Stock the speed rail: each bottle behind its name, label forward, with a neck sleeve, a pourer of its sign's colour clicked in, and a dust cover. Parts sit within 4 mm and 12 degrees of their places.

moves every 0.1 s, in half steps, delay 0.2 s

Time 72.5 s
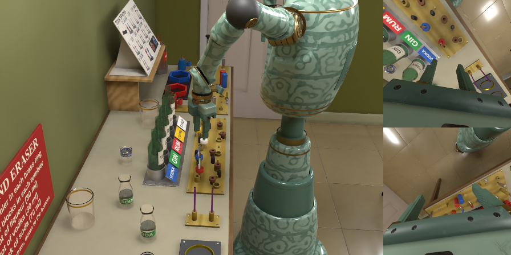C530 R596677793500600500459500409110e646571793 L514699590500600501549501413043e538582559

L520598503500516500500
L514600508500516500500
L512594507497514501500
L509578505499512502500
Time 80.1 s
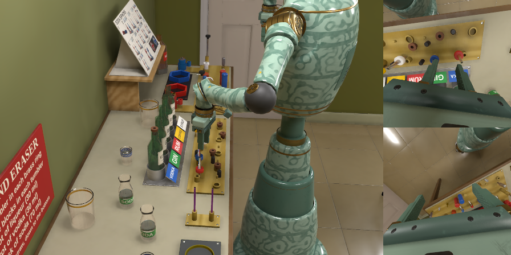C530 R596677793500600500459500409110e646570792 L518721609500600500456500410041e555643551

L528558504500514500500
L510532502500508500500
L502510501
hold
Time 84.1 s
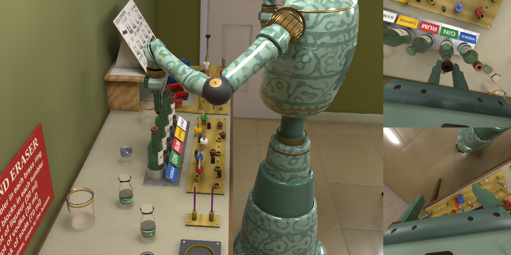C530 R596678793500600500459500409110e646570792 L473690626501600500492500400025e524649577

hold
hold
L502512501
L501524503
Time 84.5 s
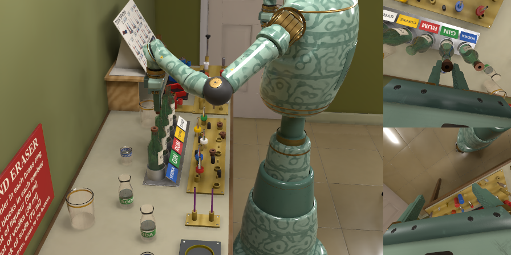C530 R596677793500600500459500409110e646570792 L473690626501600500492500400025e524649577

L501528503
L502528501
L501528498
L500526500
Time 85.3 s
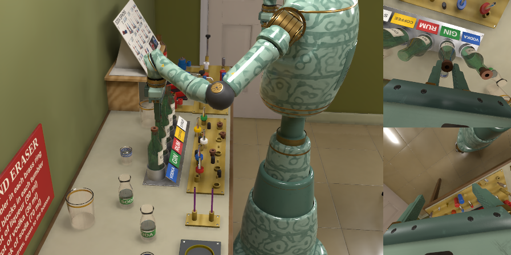C530 R596677793500600500459500409110e646570792 L473699626501600500492500400025e526653578

L500500500
hold
hold
hold
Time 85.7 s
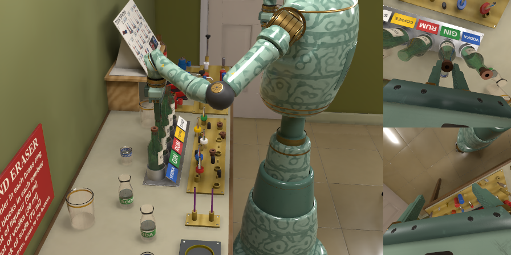C530 R596677793500600500459500409110e646571792 L473699626501600500492500400025e526653578

hold
hold
hold
hold
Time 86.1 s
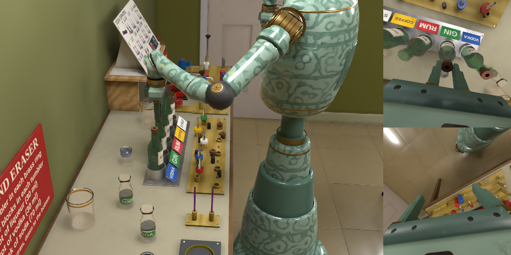C530 R596677793500600500459500409110e646570792 L473699626501600500492500400025e526653578

L500500500500500500516
hold
hold
hold
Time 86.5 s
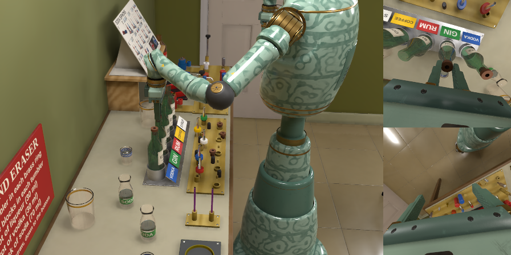C530 R596677793500600500459500409110e646570792 L473699626501600500492500400025e526653578

hold
hold
L529496498
L558496498
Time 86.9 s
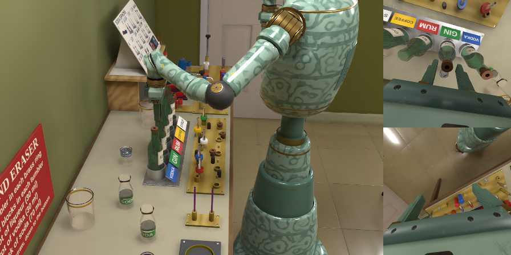C530 R596677793500600500459500409110e646570792 L473700626501600500492500400041e526653578

L578514502
L586536509500500500500
L585550513e543522478
L577558516
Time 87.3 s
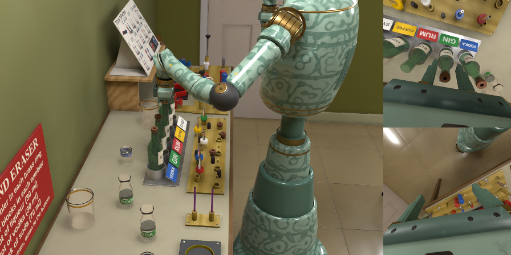C530 R596677793500600500459500409110e646570792 L481699626500600500492500400041e530652572

L577564518
L577564518500500500500
L575564517
L577566518
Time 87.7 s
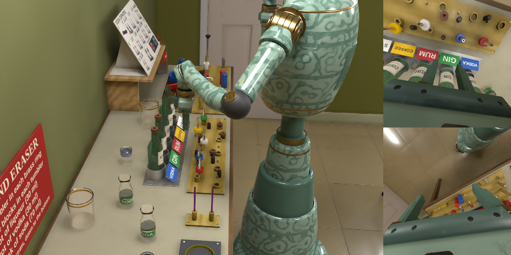C530 R596677793500600500459500409110e646570792 L501713630500600500492500400041e539658569

L573566517
L567566515e550538510
L551560511
L533546508
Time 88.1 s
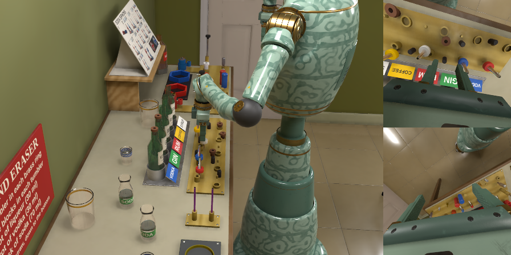C530 R596677793500600500459500409110e646570792 L517727634500600500492500400041e548665569

L516524504
hold
hold
hold
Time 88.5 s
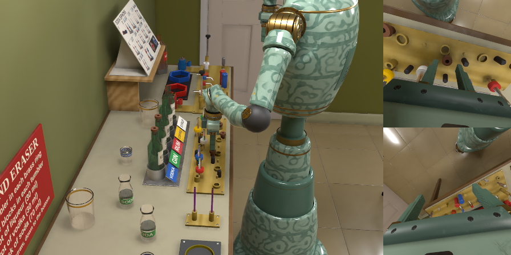C530 R596677793500600500459500409110e646570792 L526738636500600500492500400041e555670571

L500512500
L500526500
L502528501
L502522501
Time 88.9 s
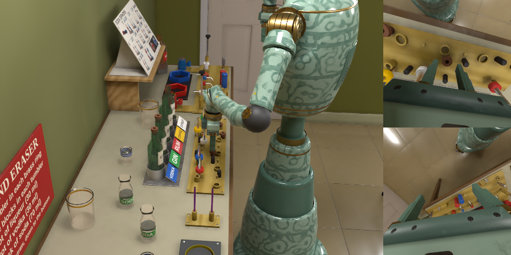C530 R596677793500600500459500409110e646570792 L525739636500600500492500400041e555670571

L501512498
hold
hold
L500500500500500500480
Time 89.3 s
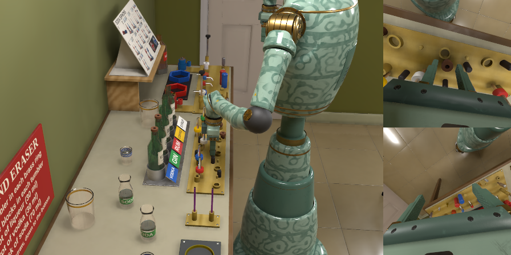C530 R596677793500600500459500409110e646570792 L526744636500600500492500400041e557672573

hold
hold
hold
hold
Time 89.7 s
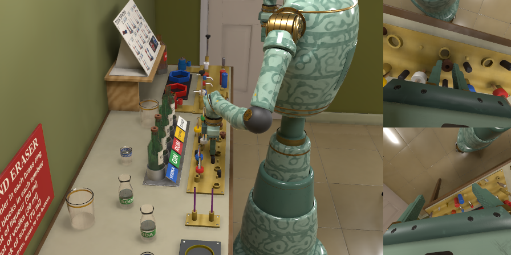C530 R596677793500600500459500409110e646570792 L526744636500600500492500400025e557672573

L500500500500500500496
hold
hold
L500470500
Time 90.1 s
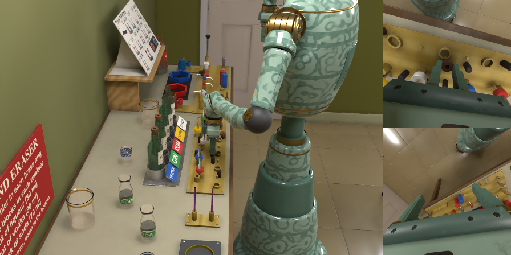C530 R596677793500600500459500409110e646570792 L526744636500600500492500400025e557672573

L497440501
L486420503
L472412507
L453412510
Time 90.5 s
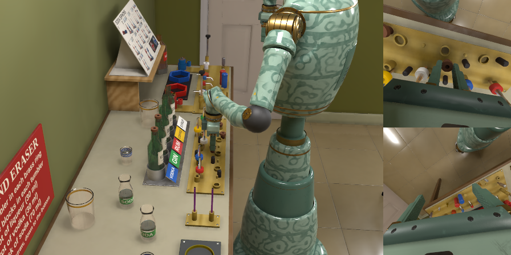C530 R596677793500600500459500409110e646570792 L525737636500600500492500400025e555670571

L439418515
L432422517
L429426518
L427432517
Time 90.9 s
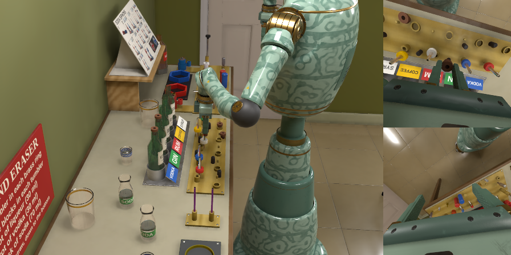C530 R596677793500600500459500409110e646570792 L518721638500600500492500400025e545665572

L426434519e447478533
L424434520e447478538
L421438522
L419446523
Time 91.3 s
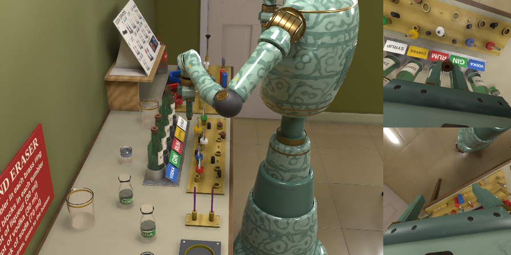C530 R596677793500600500459501409110e646570792 L500703642501600500492500400025e531659578

L418454525
L430472523e468492550
L448490519
L472500511
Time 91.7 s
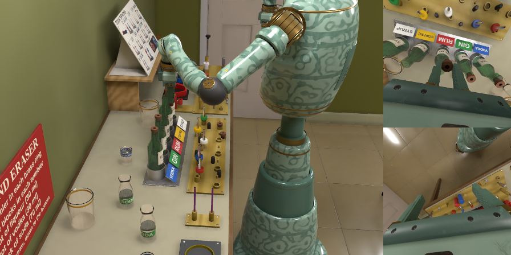C530 R596677793500600500459500409110e646570792 L484693646501600499492500400025e520653588

hold
hold
hold
hold
